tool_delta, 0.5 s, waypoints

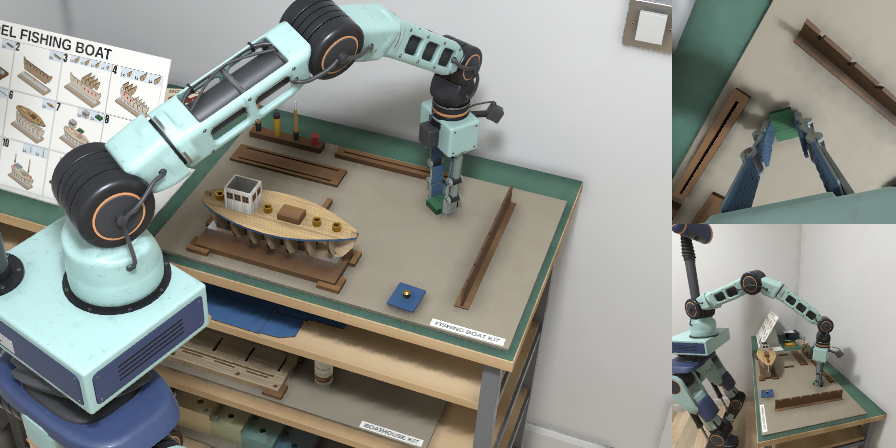R 195 1184 1510, 0 100 0, 48 0 -88, 33. Camera 2017, 0 64 77, 100 0 0

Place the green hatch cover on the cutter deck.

R474499445500500515467
